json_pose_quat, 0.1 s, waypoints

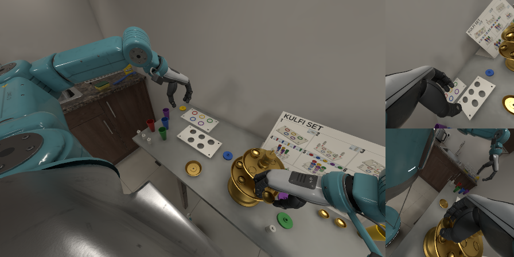R 317 -39 251, 0 0 -100, 8 100 0, 23, tips 15 28 124, 24 65 125, 6 66 125. L 407 354 337, 0 0 -100, -98 20 0, 42, tips 15 -18 124, 24 -75 126, 6 -75 125. Base. Head 39 46. Camera 107 51 621, 55 44 -72, 63 -78 0
{"right": {"position": [0.317, -0.039, 0.251], "rotation": [0.001, 0.040, 0.999, -0.001], "gripper": 0.023, "thumb": [0.015, 0.028, 0.124], "index": [0.024, 0.065, 0.125], "middle": [0.006, 0.066, 0.125]}, "left": {"position": [0.407, 0.354, 0.337], "rotation": [0.000, 0.633, -0.774, -0.002], "gripper": 0.042, "thumb": [0.015, -0.018, 0.124], "index": [0.024, -0.075, 0.126], "middle": [0.006, -0.075, 0.125]}, "base": [0.000, 0.000, 0.000], "head": [0.675, 0.797]}

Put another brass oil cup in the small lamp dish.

{"right": {"position": [0.333, -0.022, 0.268], "rotation": [0.000, 0.077, 0.997, 0.001], "gripper": 0.009, "thumb": [0.016, 0.038, 0.122], "index": [0.023, 0.058, 0.124], "middle": [0.006, 0.062, 0.124]}, "left": {"position": [0.407, 0.353, 0.336], "rotation": [0.001, 0.633, -0.774, -0.001]}, "head": [0.660, 0.799]}
